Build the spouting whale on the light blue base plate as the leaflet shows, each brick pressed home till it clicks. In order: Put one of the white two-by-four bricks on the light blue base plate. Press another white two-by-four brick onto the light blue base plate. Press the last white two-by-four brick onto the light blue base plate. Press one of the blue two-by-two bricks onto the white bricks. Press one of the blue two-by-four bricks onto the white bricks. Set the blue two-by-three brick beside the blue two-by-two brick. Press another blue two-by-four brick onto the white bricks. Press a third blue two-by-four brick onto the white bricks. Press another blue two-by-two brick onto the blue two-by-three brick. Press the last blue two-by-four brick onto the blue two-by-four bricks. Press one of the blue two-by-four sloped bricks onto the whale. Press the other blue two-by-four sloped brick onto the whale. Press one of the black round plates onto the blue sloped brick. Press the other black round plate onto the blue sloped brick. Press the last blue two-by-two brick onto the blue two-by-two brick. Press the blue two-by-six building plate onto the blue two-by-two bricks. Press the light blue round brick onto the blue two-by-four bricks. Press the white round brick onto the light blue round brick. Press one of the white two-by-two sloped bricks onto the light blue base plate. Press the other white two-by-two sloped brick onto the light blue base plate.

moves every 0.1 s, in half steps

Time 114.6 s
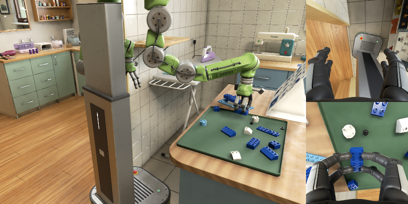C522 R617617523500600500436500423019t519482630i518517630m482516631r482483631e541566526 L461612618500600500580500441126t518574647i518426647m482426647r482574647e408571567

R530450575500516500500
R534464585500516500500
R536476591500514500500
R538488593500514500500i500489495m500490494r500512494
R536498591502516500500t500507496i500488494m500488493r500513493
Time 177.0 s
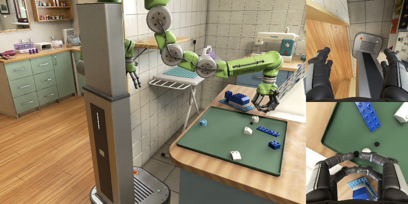C522 R640615516500600500400500497009t518487631i518512632m482507629r482493629e564560522 L461612618500600500580500441126t518574647i518426647m482426647r482574647e408572567

R480482566500568500500m500501501r500499501
R482484568502568502500i500496498m500501501r500499501
R486484570502568502500t500502499i500497498m500501501r500499501
R488486570500568500500
R490488570500568500500m500501500r500499500
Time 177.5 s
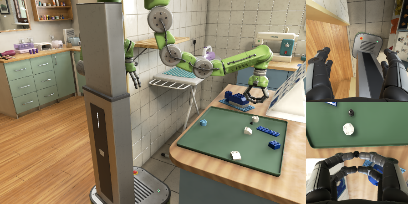C522 R637612533500600500415501553010t518486631i518512631m482508630r482492630e561563530 L461612618500600500580500441126t518574647i518426647m482426647r482574647e408572567

R492490570500570500500
R496490570500570500500r500499500
R500494570502568500500
R504496568502568500500
R508498566502568500500
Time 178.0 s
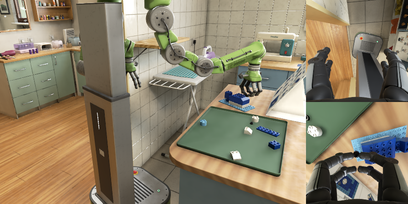C522 R637610554500600500471500596010t518486631i518512631m482509630r482491630e563563538 L461612618500600500580500441126t518574647i518426647m482426647r482574647e408572567

R514502562500568500500i500498499m500501500
R517506550500564500500
R515506534502556498500
R510504518502538498500t500501499
R504500506500518498500
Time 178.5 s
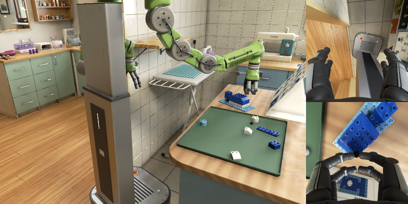C522 R641612565500600500519500598010t518486631i518512631m482510630r482491630e568561544 L461612618500600500580500441126t518574647i518426647m482426647r482574647e408572567

hold
Rt500502499i500497498m500499500
Ri500496498r500501500
R498502500t500503499m500498500
R500506500
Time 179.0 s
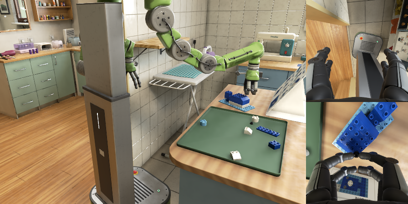C522 R641612565500600500520500598010t518486631i518512631m482508630r482492630e568561544 L461612618500600500580500441126t518574647i518426647m482426647r482574647e408572567

R500508502
R498508500t500502499m500501500
R498506500i500497499r500499500
R498502502
R496500502
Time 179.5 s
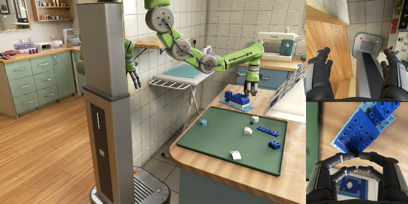C522 R642614565500600500520500598010t518486631i518512631m482509630r482491630e568561544 L461612618500600500580500441126t518574647i518426647m482426647r482574647e408572567

R496500498
hold
R500500498
hold
R500500500
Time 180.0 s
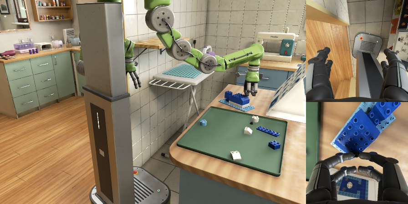C522 R642614565500600500520500598010t518486631i518512631m482509630r482491630e568561544 L461612618500600500580500441126t518574647i518426647m482426647r482574647e408572567

R498502502
R496502500
R496504500
R498510498t500502499i500498499
R498512498
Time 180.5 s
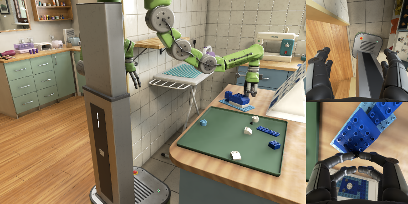C522 R642615565500600500520500598010t518487631i518513631m482509630r482491630e568561544 L461612618500600500580500441126t518574647i518426647m482426647r482574647e408572567

R498510498i500497499
R498508500t500501500i500498500
R498500500t500500501i500499500
R498496500t500499500i500501500m500501500r500499500
Rt500498500i500502500m500502500r500498500
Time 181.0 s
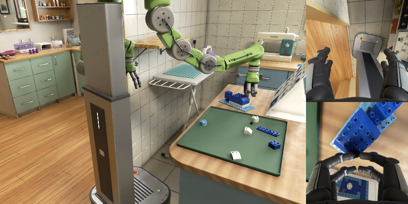C522 R642615565500600500520500598011t518486631i518513631m482509630r482491630e568561544 L461612618500600500580500441126t518574647i518426647m482426647r482574647e408572567

Rt500497500i500503500m500503500r500497500
Rt500495500i500505500m500507500r500493500
Ri500505500m500508500r500492500
Rr500494501
Rm500504501
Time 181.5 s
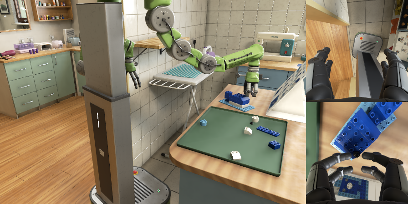C522 R642615565500600500520500598021t518481630i518518631m482517630r482483630e568561544 L461612618500600500580500441126t518574647i518426647m482426647r482574647e408572567

R498496498i500501500r500498501
R494486492500498500500t500499500i500502500m500502501r500497500
R490476482500494500500m500502500r500498500
R481478457500494500500i500501500
R472484431500494500500
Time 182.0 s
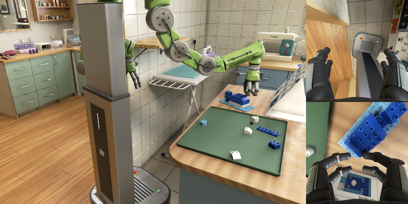C522 R639611558500600500516500599025t518480630i518521631m482520631r482480631e566563541 L461612618500600500580500441126t518574647i518426647m482426647r482574647e408572567

R464492411500492502500
R461498399500492502500
R459504395500494500500
R459508395500494500500
R459512397498494502500
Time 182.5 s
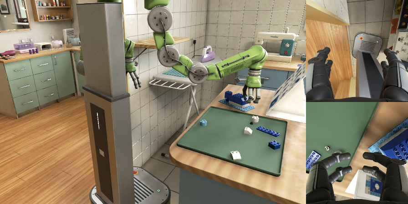C522 R629612531501600501509499600025t518480630i518521631m482521631r482480631e555569529 L461612618500600500580500441126t518574647i518426647m482426647r482574647e408572567

R461518397498492502500
R462524403498492500500
R466528415498494500500
R474528435498494500500
R481526457
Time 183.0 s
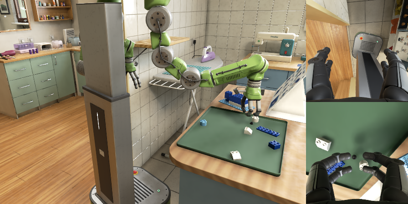C522 R621618509500600500503500600025t518480630i518521631m482521631r482480631e546574521 L461612618500600500580500441126t518574647i518426647m482426647r482574647e408572567

R491514480500498500500
hold
hold
hold
hold
